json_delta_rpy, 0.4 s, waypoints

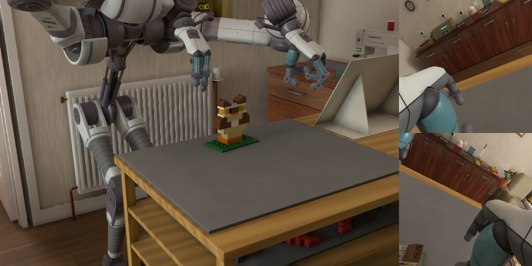R 643 -58 231, 0 0 -100, 94 -33 0, 27, tips 21 25 153, 22 91 154, 9 54 93. L 864 164 220, -1 0 -100, -98 -18 1, 24, tips 24 -27 133, 25 -89 135, 9 -54 92. Base. Camera 1788 -888 546, -77 55 -32, 59 81 -2

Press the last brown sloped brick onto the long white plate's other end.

{"right": {"position": {"x": 1.3, "y": -3.5, "z": -3.3}, "rotation": {"roll": -0.4, "pitch": 0.1, "yaw": 0.0}, "thumb": {"thumb_x": 0.2, "thumb_y": -0.5, "thumb_z": -0.1}, "index": {"index_x": 0.5, "index_y": -0.1, "index_z": -0.1}, "middle": {"middle_x": 0.0, "middle_y": 0.1, "middle_z": 0.2}}, "left": {"position": {"x": 0.6, "y": 0.4, "z": -0.5}, "rotation": {"roll": 0.0, "pitch": 0.0, "yaw": -0.1}, "thumb": {"thumb_x": 0.1, "thumb_y": 0.8, "thumb_z": 0.6}, "index": {"index_x": 0.0, "index_y": 0.1, "index_z": 0.1}, "middle": {"middle_x": 0.0, "middle_y": 0.0, "middle_z": -0.7}}, "base": {"forward": 0.1, "left": 0.0, "turn_left": 0.0}}
